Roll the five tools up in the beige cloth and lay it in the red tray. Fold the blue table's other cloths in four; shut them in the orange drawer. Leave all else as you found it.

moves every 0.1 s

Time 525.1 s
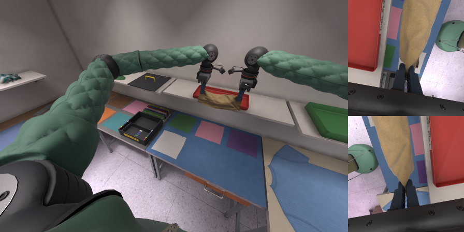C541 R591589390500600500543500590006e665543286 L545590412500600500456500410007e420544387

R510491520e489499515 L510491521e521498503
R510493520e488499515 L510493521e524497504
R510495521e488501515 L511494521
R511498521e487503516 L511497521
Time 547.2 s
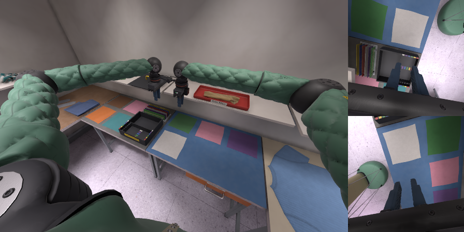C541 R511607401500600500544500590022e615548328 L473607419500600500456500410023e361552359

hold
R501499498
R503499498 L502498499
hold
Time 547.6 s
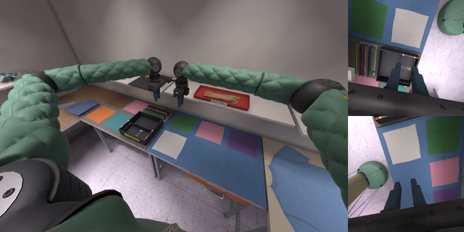C541 R511607401500600500544500590022e616548328 L473607419500600500456500410023e361552359

L502498498
R500499498
hold
hold
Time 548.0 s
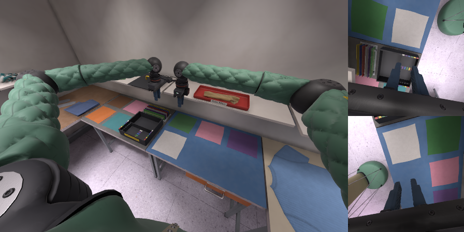C541 R511607401500600500544500590022e616548328 L473607419500600500456500410023e361552359

R500500498 L500500498
R501503498e494508503 L501503498e505506504
R501507498e494511502 L501507499e505510505
R501511499e493515502 L501511499e506514504
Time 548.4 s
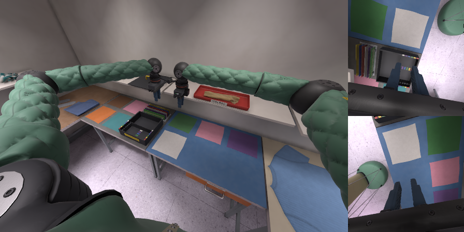C541 R512608401500600500544500590022e616548328 L473608420500600500456500410023e361552359

R500514499e494521503 L501514499e505519503
R500516499e494523503 L501516498e505521504
R501519498e494524503 L501520498e504520504
R501524498e494528503 L500524498e504523504
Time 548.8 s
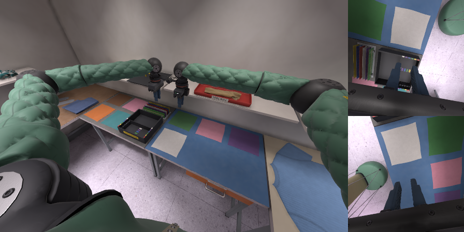C541 R511608401500600500544500590022e616548328 L473609419500600500456500410023e361552359

R501521498e494526503 L500520498e504523504
R500514498e493520502 L501514498e504519504
R500516498e494522503 L501516498e505519503
R500518498e494525503 L501517498e505521503
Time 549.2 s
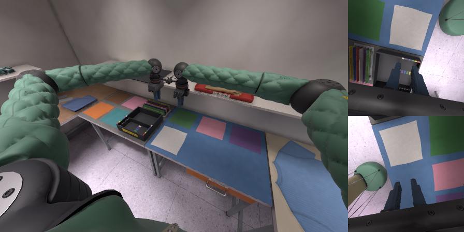C541 R511609401500600500544500590022e616549328 L473609419500600500456500410023e361552359

R501519498e494526503 L501518499e505523504
R501517499e494523503 L501516499e505522503
R501518499e494524503 L500518499e505522503
R500521498e494527503 L500520498e504524503
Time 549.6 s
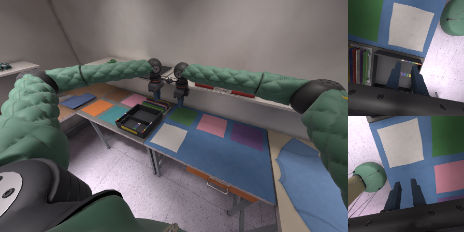C541 R511609401500600500544500590022e616548328 L473609420500600500456500410023e361552359

R500519498e494526503 L501519498e505523503
R500521498e494527503 L501521498e505525504
R501518499e494524502 L501518499e504523504
R501520498e494525502 L500519498e504524504
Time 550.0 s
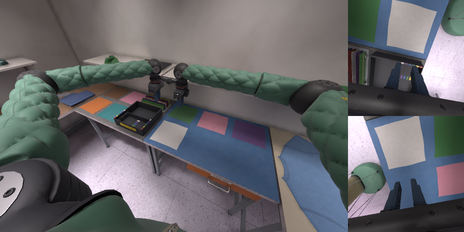C541 R511609401500600500544500590022e616549329 L473609420500600500456500410023e362552359

R501520499e494526502 L501520499e504525504
R500523498e494529503 L501523498e504526503
R500520499e494527503 L501520499e504523503
R500518498e495526502 L500517498e503522504
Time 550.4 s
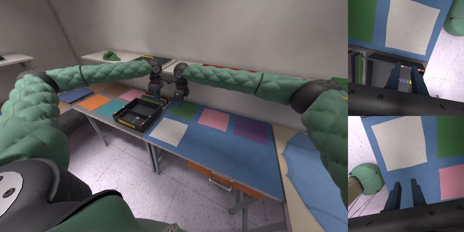C541 R511609402500600500544500590022e615549329 L473610420500600500456500410023e362552360

R501517498e495523502 L500516498e504521503
R501519498e495525502 L501519498e504523503
R501522499e494528502 L501522499e504526504
R500522499e494529503 L501522499e504526503
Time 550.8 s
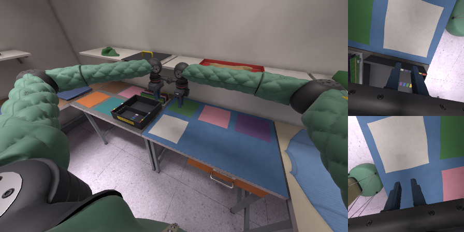C541 R512609402500600500544500590022e616549329 L473609420500600500456500410023e362552360

R500521499e495527502 L500521499e503526504
R500520498e495526502 L500520498e504525503
R501521498e495527502 L500521498e504525503
R501521499e495528502 L501520499e504524503
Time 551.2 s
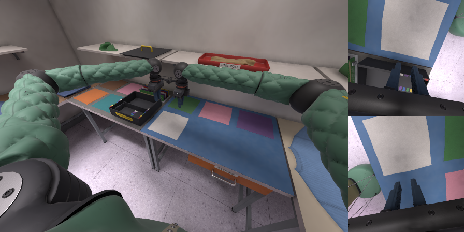C541 R511609402500600500544500590022e615548329 L473609420500600500456500410023e362552360

R501522499e494529503 L501522499e504526504
R500521499e494527502 L501521499e504525504
R500521498e495526502 L501521498e504524503
R500521498e495527502 L500521498e504525503
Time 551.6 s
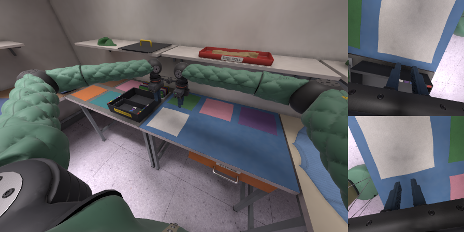C541 R511609402500600500544500590022e615549329 L473609420500600500456500410023e362552360

R500522498e495528502 L500521498e504526503
R500521499e495528502 L500521499e504526503
R501521499e495528502 L501520499e504525503
R501520499e496527502 L501520499e504525503
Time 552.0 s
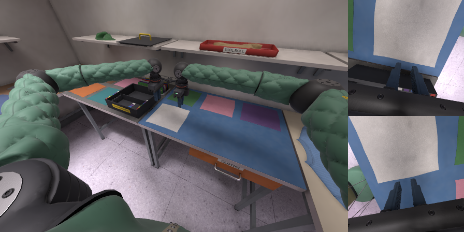C541 R511608402500600500544500590022e615548329 L473609420500600500456500410023e362552360

R501519499e495525502 L501518499e504523503
R500514499e495522502 L501515499e504521503
R500511498e495520502 L500511498e503519503
R500507498 L500508498e502514502
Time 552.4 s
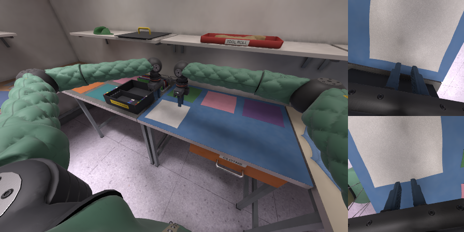C541 R511607402500600500544500590022e615547329 L473607420500600500456500410023e362551360

R500504499 L500504499e503509503
Le504503503
hold
hold
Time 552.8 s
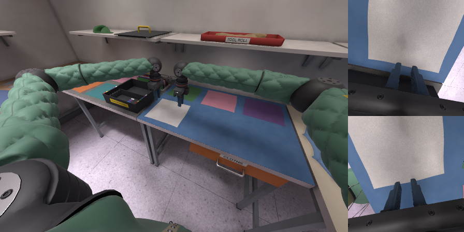C541 R511607402500600500544500590022e615547329 L473607420500600500456500410023e362551360

R501498499
hold
R501500499 L501500498
R500504499 L501504498
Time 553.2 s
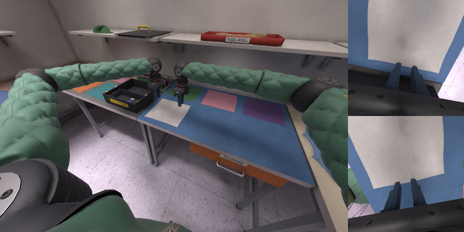C541 R512607402500600500544500590022e615547329 L473607420500600500456500410023e362551360

R500509498500499501500 L500509498
R500514498 L500514498
R500517499 L500516498500499500500
R500518499 L500517498
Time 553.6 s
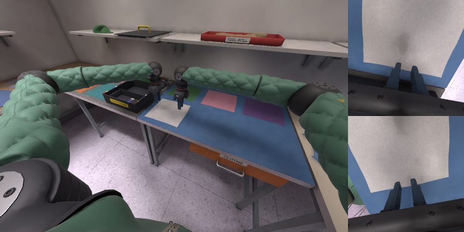C541 R511614402499600500543500590022e615551329 L473614420500600500457500410023e362553360

R500519498500499499500 L500518499
R500518498e495511504 L500518498
R499517498 L500517498
R500515499 L500515498
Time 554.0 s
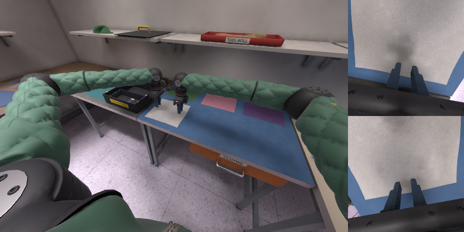C541 R511622402500600500542500591022e615555330 L473622420500600500457500410023e362555360

R501514499 L500514499
R501510499 L500509499
R500506499 L501505499
R500502499
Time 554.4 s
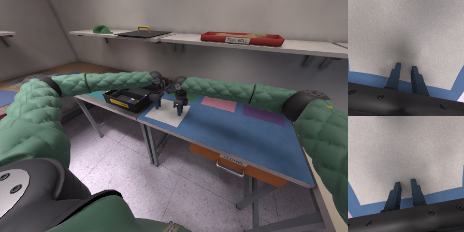C541 R511626402500600500543500591022e614558330 L473626420500600500457500410023e362557360

L501501499500499500497
L501501499500499500496
hold
L500501499500500500503
hold
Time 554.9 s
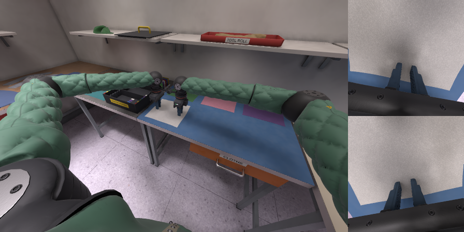C541 R511626402500600500543500591022e614558330 L473626420500600500458500409020e362557361

hold
R500501499500500501496 L501501499500500500495
hold
R500501498500499500497
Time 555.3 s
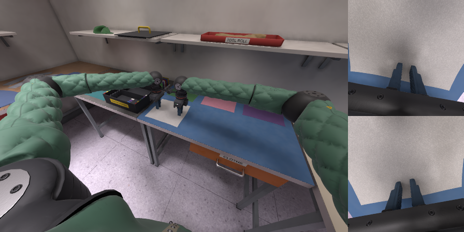C541 R511626402500600500543500591017e615559330 L473626420500600500458500409018e362557361

hold
R500501498500500500500
R500501498500500500496 L500501498500500500494
hold
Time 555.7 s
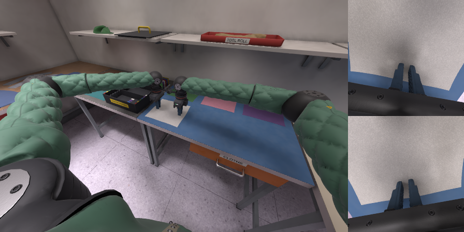C541 R511626402500600500542500591013e614558330 L473626420500600500458500409012e362557361

R500501499500500500497 L500501499500500500497
hold
R500501499500500501497
hold
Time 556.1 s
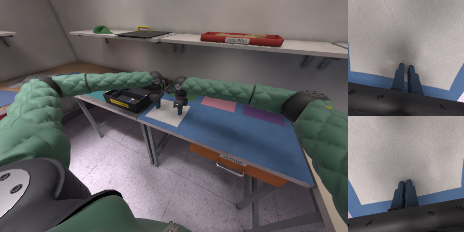C541 R511626402499600500542500591005e614559330 L473626420500600500458500409009e362557361

R500501499500500500505
hold
hold
R501501499500500500497 L500501499500500500497
hold
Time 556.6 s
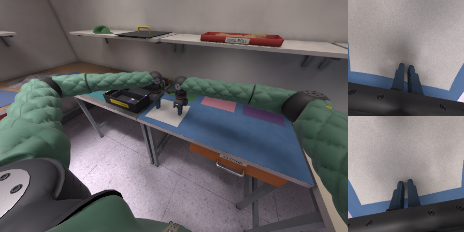C541 R511626402500600500542500591009e614559330 L473626420500600500458500409009e362557361

hold
R500501498500500500505 L500501499500500500504
R500501499500500500497 L500501498500500500495
hold
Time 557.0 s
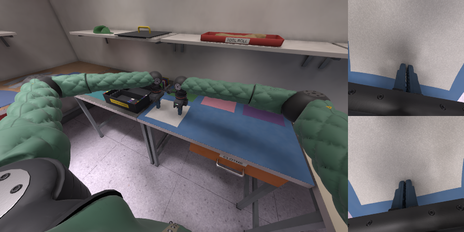C541 R511626402500600500542500591004e614559330 L473626420500600500458500409004e362557361

hold
hold
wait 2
R500497498500500501510 L500497499500500500510
R500494498500500501527 L500494499500500500527
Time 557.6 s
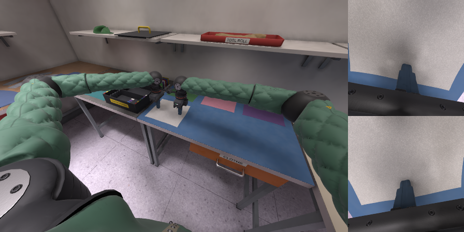C541 R511626402500600500542500591000e614559330 L473626420500600500458500409000e362557360

R501493499 L501493499
R501494498501500500538 L501494498500500500517
R500498498 L501497498
R500500499 L500500498
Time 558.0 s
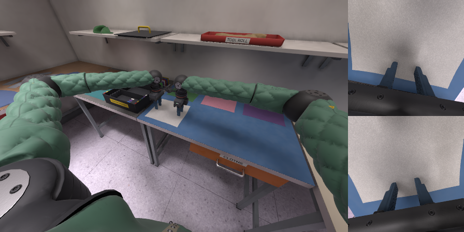C541 R511624402499600500542500591038e615558329 L473624420500600500458500409038e362557360

R500503499 L500502499
R501504499 L500504499
R501504499 L501504499
R501502499 L501503499
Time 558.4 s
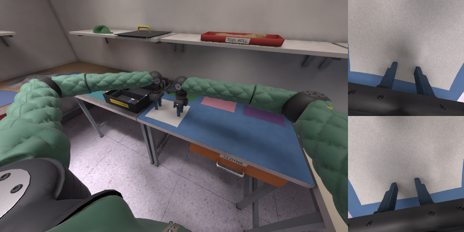C541 R511626402499600500542500591038e615559329 L473626420500600500458500409038e362557360

hold
hold
R500502499500500500496 L501502499500500500493
hold
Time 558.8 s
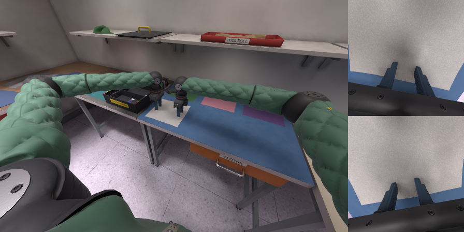C541 R511626402499600500542500591038e615559330 L473626420500600500458500409037e362557361

hold
R501502499500500500497
hold
hold
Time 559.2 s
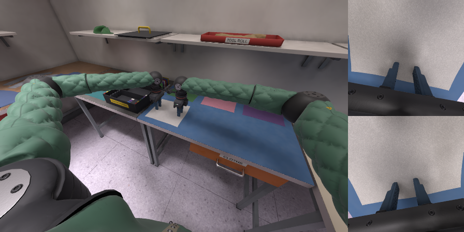C541 R511626402499600500542500591033e615559330 L473626420500600500458500409032e362557361

R501502499500500500496 L500502499500500500494
hold
R500502499500500500497
Re495502502
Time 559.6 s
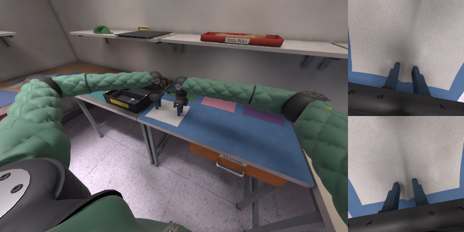C541 R511626403499600500542500591027e615559330 L473626420500600500458500409027e362557361

R500502498500500500496 L500502499500500500493
hold
R500502499500500500497
hold
